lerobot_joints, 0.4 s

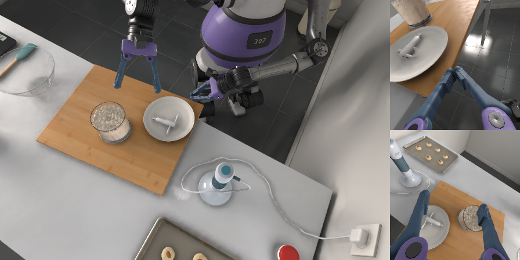R joints 42 111 -25 118 -101 61 46, 442 -551 1144, 71 -28 -65, -37 -93 0, 100. L joints 67 -17 -91 70 -93 32 -23, 339 -346 874, -14 -83 -54, -99 17 0, 0. Torso joints 189. Camera 861 -524 1694, -41 16 -90, 26 96 5
{"right_j1.pos": 42.3, "right_j2.pos": 111.1, "right_j3.pos": -25.0, "right_j4.pos": 118.0, "right_j5.pos": -100.8, "right_j6.pos": 61.3, "right_j7.pos": 45.6, "right_grip.pos": 100, "left_j1.pos": 67.2, "left_j2.pos": -16.6, "left_j3.pos": -91.2, "left_j4.pos": 70.2, "left_j5.pos": -92.9, "left_j6.pos": 32.2, "left_j7.pos": -23.3, "left_grip.pos": 0, "t1.pos": 189.4}

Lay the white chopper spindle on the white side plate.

{"right_j1.pos": 42.4, "right_j2.pos": 111.1, "right_j3.pos": -25.1, "right_j4.pos": 117.9, "right_j5.pos": -100.8, "right_j6.pos": 61.2, "right_j7.pos": 45.4, "right_grip.pos": 100, "left_j1.pos": 66.0, "left_j2.pos": -19.6, "left_j3.pos": -90.6, "left_j4.pos": 62.7, "left_j5.pos": -96.4, "left_j6.pos": 26.2, "left_j7.pos": -19.8, "left_grip.pos": 0, "t1.pos": 189.3}
